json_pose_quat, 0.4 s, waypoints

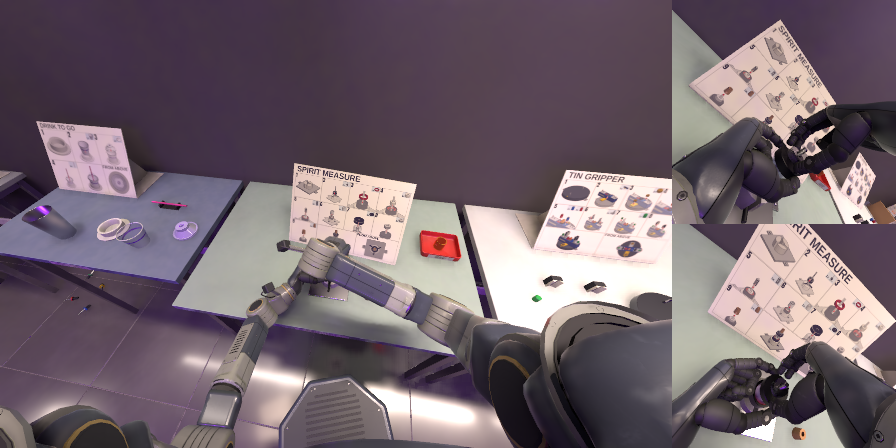R 466 -48 121, -1 0 -100, 90 -44 -1, 36, tips 14 21 125, 23 71 125, 6 72 125, -10 41 60, -22 40 54. L 464 -45 96, -1 -100 0, -100 1 -1, 28, tips 15 -17 124, 15 -74 125, 7 -45 62, -10 -43 56, -22 -42 50. Base. Head -9 50. Camera 110 -11 730, 64 -10 -76, -15 -99 0
{"right": {"position": [0.466, -0.048, 0.121], "rotation": [0.003, -0.847, -0.531, 0.003], "gripper": 0.036, "thumb": [0.014, 0.021, 0.125], "index": [0.023, 0.071, 0.125], "middle": [0.006, 0.072, 0.125], "ring": [-0.010, 0.041, 0.060], "little": [-0.022, 0.040, 0.054]}, "left": {"position": [0.464, -0.045, 0.096], "rotation": [0.501, 0.497, -0.504, 0.499], "gripper": 0.028, "thumb": [0.015, -0.017, 0.124], "index": [0.015, -0.074, 0.125], "middle": [0.007, -0.045, 0.062], "ring": [-0.010, -0.043, 0.056], "little": [-0.022, -0.042, 0.050]}, "base": [0.000, 0.000, 0.000], "head": [-0.151, 0.868]}

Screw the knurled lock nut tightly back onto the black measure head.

{"right": {"position": [0.465, -0.048, 0.122], "rotation": [0.000, -0.535, -0.845, 0.001], "gripper": 0.035, "thumb": [0.015, 0.021, 0.125], "index": [0.023, 0.072, 0.125], "ring": [-0.010, 0.041, 0.066], "little": [-0.021, 0.039, 0.060]}, "left": {"rotation": [0.501, 0.497, -0.504, 0.498], "gripper": 0.013, "thumb": [0.015, -0.036, 0.120], "index": [0.016, -0.057, 0.122], "middle": [0.007, -0.044, 0.063], "little": [-0.021, -0.042, 0.050]}, "head": [-0.153, 0.868]}
